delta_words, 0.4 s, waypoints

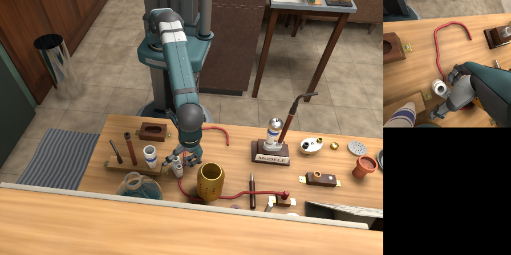R -40 792 500, -56 80 -23, 74 60 31, 60, tips 15 -5 124, 23 68 99, 5 71 104. Base. Camera 832, 0 77 64, 100 -1 0

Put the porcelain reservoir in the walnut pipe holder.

R left 5 down 17 near 3 tipaway 0t500500500i500500500m500500500 B500500500
